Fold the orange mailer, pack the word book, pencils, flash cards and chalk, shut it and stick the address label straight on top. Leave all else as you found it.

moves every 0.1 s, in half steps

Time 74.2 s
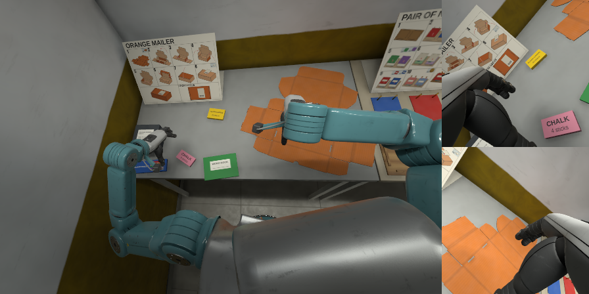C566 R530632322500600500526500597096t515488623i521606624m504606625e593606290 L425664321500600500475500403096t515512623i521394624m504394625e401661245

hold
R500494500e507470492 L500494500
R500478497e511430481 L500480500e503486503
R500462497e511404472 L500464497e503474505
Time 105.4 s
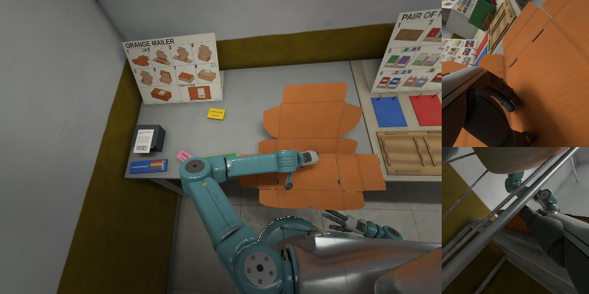C566 R578735262424554536451416523030t556603574i527643596m505653602e629680194 L554702314499597525402504479040t512480623i520424625m504426624e461639287

R507450495495500493500e545474457 Lt503496500i501503500m500497500
R509446502495500490500e541472462 L492526501t503499500i501501500m500497500
R511446509495500488500 Lt503502501i501500501m500497500
R510446516493500486500 Lt503503501i501499501
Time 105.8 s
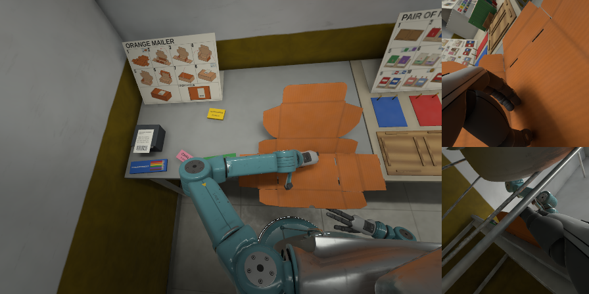C566 R580725261428561534445421526028t556603574i527643596m506649607e638674186 L554702314499597525402505479040t512479623i520424625m504423625e461639286

R510448525493500486500m498505495 Lt503504501m500498500
R512452532493500486500 Li501498500
R513458537492500485500m496506494 Lt503505501i501497500
R513464540493500483500m495505494
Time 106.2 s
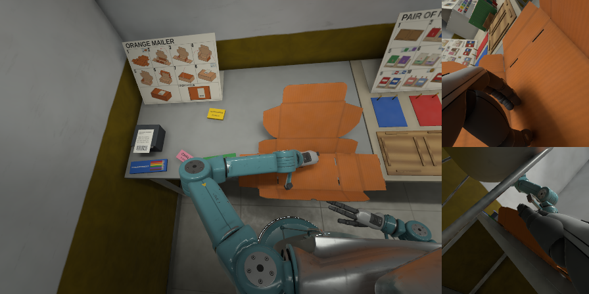C566 R583716266436570530436429529028t556603574i527643596m507649607e646672185 L554702314499597525402505479041t512479623i520424625m504421625e461639286

R514468541490502481500m494505494
R516472540488502477500m494505494 Lt503506501i501497501
R518474537485502471500m493507492
R520474535485502468500m493506491
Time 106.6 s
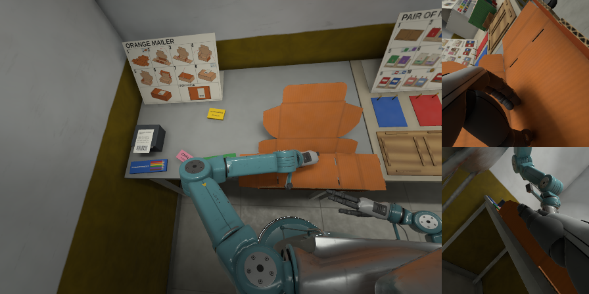C566 R586710273449582524425443534030t556603574i527643596m507653603e657670192 L554702314499597525402505479041t512479623i520424625m504421625e461639286

R519476533483502467500m493506492
R519480530482502466500m493502497
R516482530483504464500m493500498
R515486529483504467500m493501498
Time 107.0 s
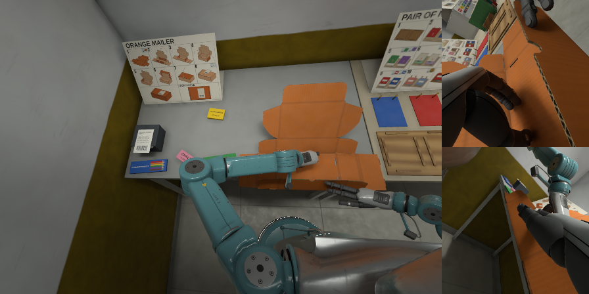C566 R590705278470594514414467538031t556603574i527643596m505657598e661672203 L554702314499597525402505479041t512479623i520424625m504421625e461639286

R511494520487504478500m494500498
Rm494501498
L492526501497500503500
Rm495498502
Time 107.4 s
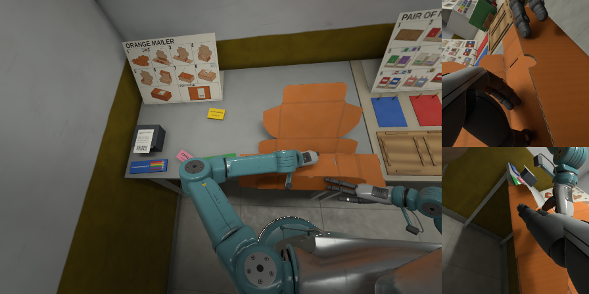C566 R591704279479597510411477540032t556603574i527643596m503658595e660674208 L554702314499597525402505479041t512479623i520424625m504421625e461639286

Rm495497504
R505500510495502490500m495497504
R505494515488502477500m496496504
R507492519483504467500m496496505
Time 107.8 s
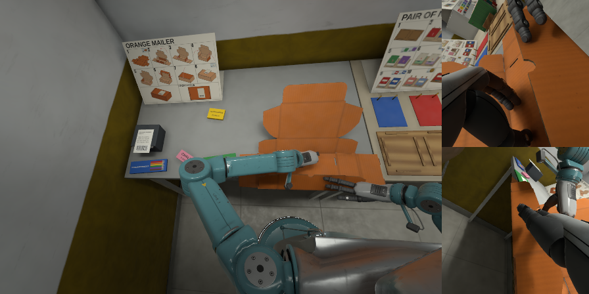C566 R592702280488599506410487541031t556603574i527643596m502656597e660675212 L554702314499597525402505479041t512479623i520424625m504421625e461639286

R506494521482504463500m497496505
R504498520482502463500m498495506
R503504521480502462500
R503512518482504466500m496493508
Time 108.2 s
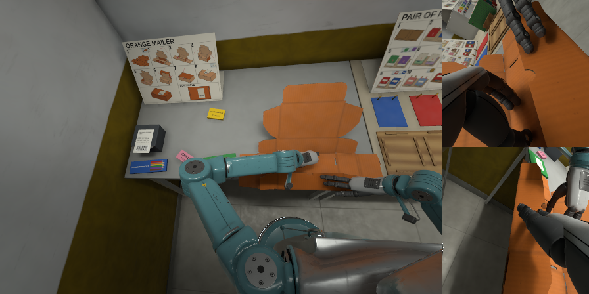C566 R593700283509600497409509540033t556603574i527643596m508660593e655678227 L554702314499597525402505479041t512479623i520425625m504421625e461639286

R504516514m494491512
Rm492489514
Rm491488515
hold
Rm490487515
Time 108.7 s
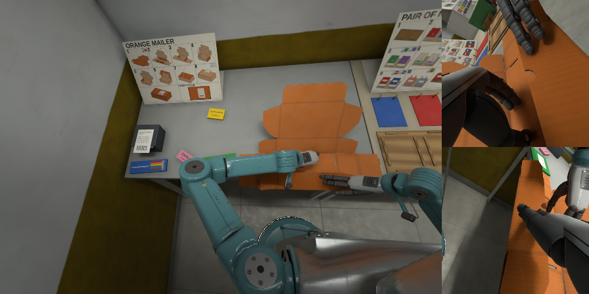C566 R593699283510599497409510540033t556603574i527643596m509659594e654679230 L554702314499597525402505479041t512479623i520425625m504421625e461639286

Rm490486516
R506520508489506482500m489485517
Rm488484517
Rm488483518
R506522508m487482519
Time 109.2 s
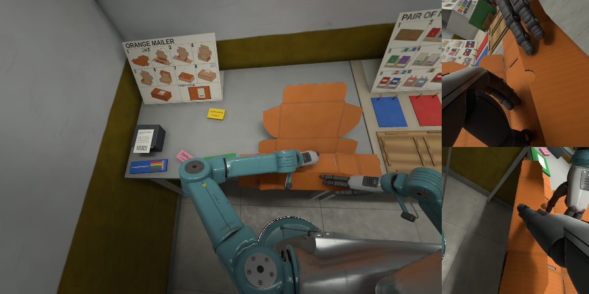C566 R593699283510599497409510540032t556603574i527643596m509659595e654679230 L554702314500597525402505479041t512479623i520424625m504421625e461639286

Rm487481520
Rm486480520
Rm486481518
Rm485480519
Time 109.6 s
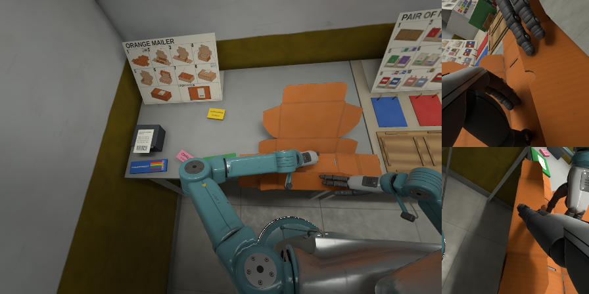C566 R592699283510599497409510540032t556603574i527643596m506657597e654679231 L554702314500597525402505479041t512479623i520424625m504421625e461639286

Rm486479519
R510514504489508485500m486478520
R511496496491508487500m487477520e485506514
R512492489494508495500m488477520e494504495
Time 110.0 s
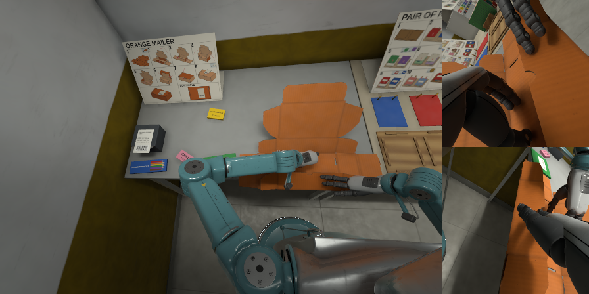C566 R592697282511599497409511539029t556603574i527643596m502652604e653679231 L554702314500597525402505479041t512479623i520424625m504421625e461639286

R509504484501508508500m490481515e510498458
R507520480506506518500m492483511e523490425
R504534474509504523500m495489507e527482404
R502540464511504528500m498494504e529470390
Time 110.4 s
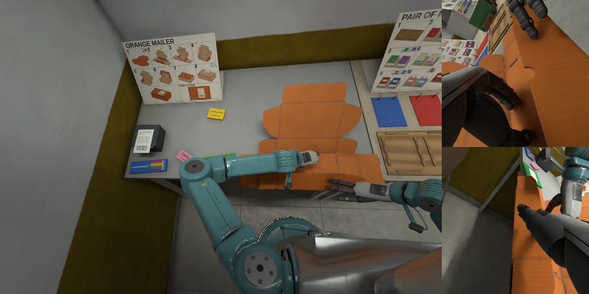C566 R592699277495600503409495541020t556603574i527643596m493634618e658677216 L554702314500597525402505479041t512479623i520424625m504421625e461639286

R501540450511502528500m500499501e528458382
R511522454513502527500m502503498e538444401
R527490475514502530500m503506496e555432434
R547464501514502530500m507514490e569426469 L493526499
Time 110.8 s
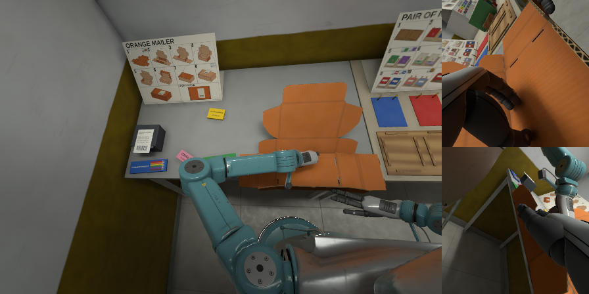C566 R593701269473596513413470540021t556603574i527643596m495636617e667665196 L554702314500597525402505479041t512479623i520424625m504421625e461639286

R565452519512500523500m505511492e570426492
R579460537508500518500m505509492e560438507
R590478552505500512500m505507493e539460513
R598492558503502508500m504507493e520484517
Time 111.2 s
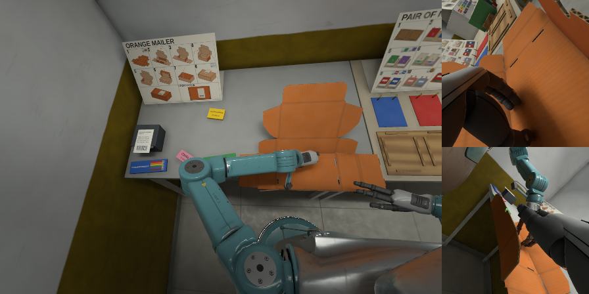C566 R608693275460590519419456538027t556604574i527643596m502649607e679653196 L554702314500597525402505479041t512479623i520424625m504421625e461639286

R599494559503500505500m502504495
R599494559503500505500
R599494559502500507500
R576496547502500504500
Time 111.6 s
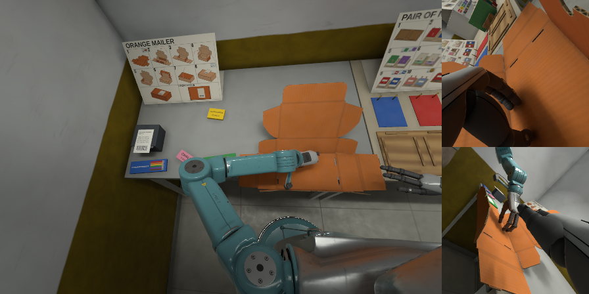C566 R629691287455587521421450537029t556604574i527643596m504653602e681653202 L554702314500597525402505479041t512479623i520424625m504421625e461639286

R537498524502500501500
hold
hold
hold
hold
